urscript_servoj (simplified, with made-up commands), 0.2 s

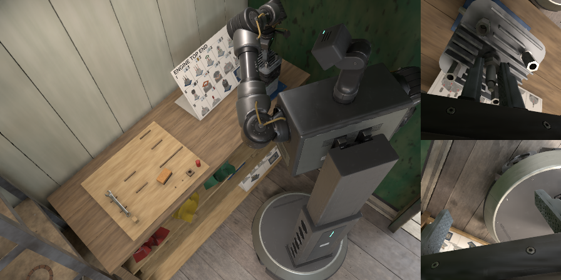R joints 17 28 -123 57 0 -25 -136, 106 -322 537, 0 0 -100, -97 26 0, 110. L joints 110 -9 -131 67 -54 34 -139, 603 18 1114, 0 0 -100, -78 63 0, 20. Torso joints 890. Base. Camera -494 492 2332, 52 -7 -85, -28 -96 -9
right: servoj([0.2967, 0.4852, -2.1420, 1.0028, -0.0067, -0.4412, -2.3782])
right: rq_move(0)
left: servoj([1.9116, -0.1565, -2.2950, 1.1645, -0.9465, 0.6017, -2.4331])
left: rq_move(209)
set_torso([0.890])
set_base([0.000, 0.000, 0.0000])

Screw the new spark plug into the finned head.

right: servoj([0.2972, 0.4852, -2.1418, 1.0032, -0.0078, -0.4414, -2.3779])
left: servoj([1.9080, -0.1551, -2.2961, 1.1612, -0.9471, 0.6009, -2.4290])
left: rq_move(186)
set_base([0.000, 0.000, -0.0001])
